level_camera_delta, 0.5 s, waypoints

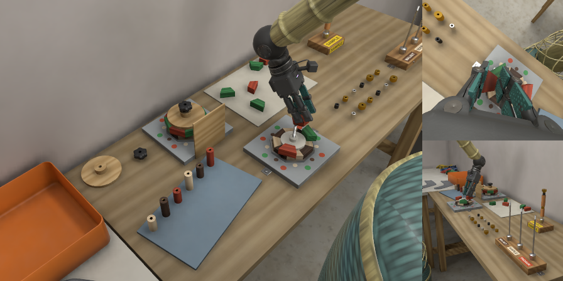R 243 757 847, 46 87 -19, -40 1 -92, 25. Camera 865, -2 71 70, 100 2 0

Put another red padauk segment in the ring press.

R497510500500500500494
